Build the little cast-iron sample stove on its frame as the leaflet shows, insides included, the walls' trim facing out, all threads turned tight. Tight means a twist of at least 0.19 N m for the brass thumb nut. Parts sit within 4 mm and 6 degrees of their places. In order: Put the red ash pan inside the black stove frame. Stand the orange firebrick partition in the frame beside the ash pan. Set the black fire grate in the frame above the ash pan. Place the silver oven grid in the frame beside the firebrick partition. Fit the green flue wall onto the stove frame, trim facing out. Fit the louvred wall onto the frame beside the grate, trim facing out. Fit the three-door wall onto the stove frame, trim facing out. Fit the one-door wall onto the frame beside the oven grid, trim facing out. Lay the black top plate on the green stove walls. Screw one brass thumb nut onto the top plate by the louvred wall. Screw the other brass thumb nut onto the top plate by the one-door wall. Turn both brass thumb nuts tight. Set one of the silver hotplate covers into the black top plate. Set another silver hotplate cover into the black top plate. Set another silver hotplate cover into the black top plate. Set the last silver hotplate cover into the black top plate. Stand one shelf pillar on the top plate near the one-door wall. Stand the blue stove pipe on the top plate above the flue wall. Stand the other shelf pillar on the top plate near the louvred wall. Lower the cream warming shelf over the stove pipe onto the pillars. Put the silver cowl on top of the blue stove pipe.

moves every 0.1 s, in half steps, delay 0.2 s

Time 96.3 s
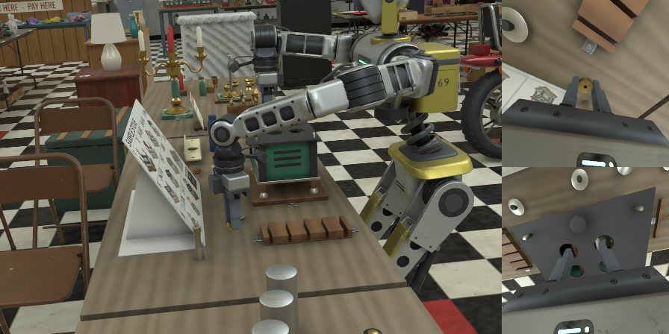C518 R504600653499600500491500600044e508556724 L485635561500600500541500409024e553559545

R392526537500512506500 L568436591501482498500e522470494
R406544555498512506500 L568436591501480498500e515470500
R418556564499512504500 L568436591501480498500e507466506
R427566569499512502500 L568436593501480498500
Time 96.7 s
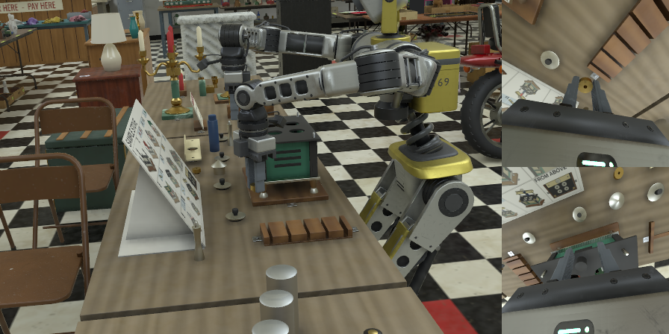C518 R484599656497600500498500600044e508556724 L497623577499600500551500414024e560552542

R433570569500512500500 L568434593501482498500
R438576566501510498500 L568434593501482498500
R441578563501508498500 L568436591502480499500
R447578556499508496500 L568436591502480499500
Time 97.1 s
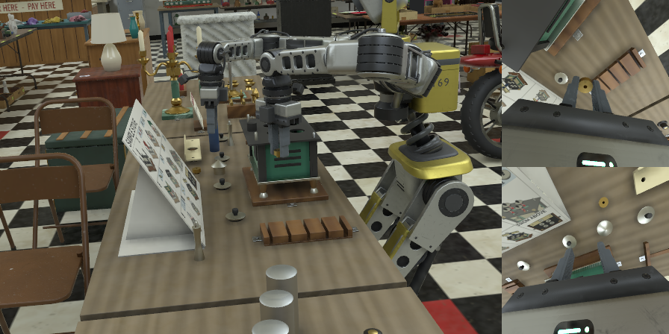C518 R465614672496600500508500600044e508564731 L514607599499600499564500423024e560544544

R456572548499506496500 L566438591501482498500e480436549
R468556535499504498500 L559454581501484498500e482440551
R479538523501502498500 L548476567501486498500
R489520511 L529506539
